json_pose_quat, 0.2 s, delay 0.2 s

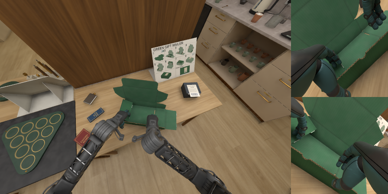R 389 -29 877, 8 -2 -100, 99 -11 8, 34, tips 15 22 125, 21 71 126, 4 72 125, -12 72 122. L 414 135 857, 3 -1 -100, -93 36 -3, 72, tips 15 -3 124, 24 -90 125, 6 -90 125, -10 -40 66. Base. Head 0 60. Camera 227 0 1506, 50 0 -87, 0 -100 0
{"right": {"position": [0.389, -0.029, 0.877], "rotation": [0.032, 0.743, 0.668, 0.023], "gripper": 0.034, "thumb": [0.015, 0.022, 0.125], "index": [0.021, 0.071, 0.126], "middle": [0.004, 0.072, 0.125], "ring": [-0.012, 0.072, 0.122]}, "left": {"position": [0.414, 0.135, 0.857], "rotation": [0.010, -0.568, 0.823, -0.013], "gripper": 0.072, "thumb": [0.015, -0.003, 0.124], "index": [0.024, -0.090, 0.125], "middle": [0.006, -0.090, 0.125], "ring": [-0.010, -0.040, 0.066]}, "base": [0.000, 0.000, 0.000], "head": [0.000, 1.047]}

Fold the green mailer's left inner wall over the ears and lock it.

{"right": {"position": [0.389, -0.027, 0.839], "rotation": [0.032, 0.743, 0.668, 0.024], "index": [0.021, 0.072, 0.126], "ring": [-0.012, 0.072, 0.121]}, "left": {"position": [0.414, 0.136, 0.856], "rotation": [0.010, -0.568, 0.823, -0.012], "thumb": [0.015, -0.004, 0.124]}, "head": [-0.002, 1.047]}
